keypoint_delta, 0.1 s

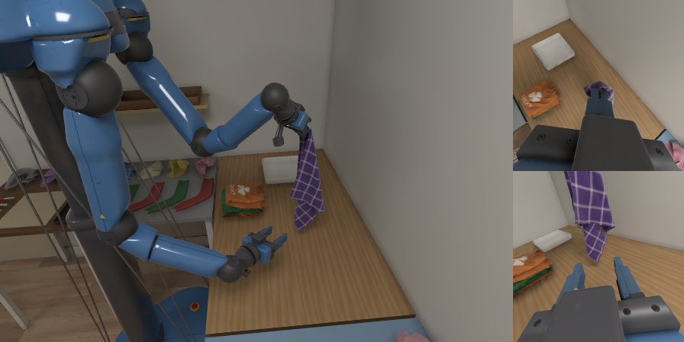R 34 706 734, 62 18 76, 78 0 -63, 50. L 131 407 886, 42 71 56, 75 7 -66, 2. Camera 895, -2 53 85, 100 5 0

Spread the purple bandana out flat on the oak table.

R499496500499499501504499494 L500500494499499500505502494
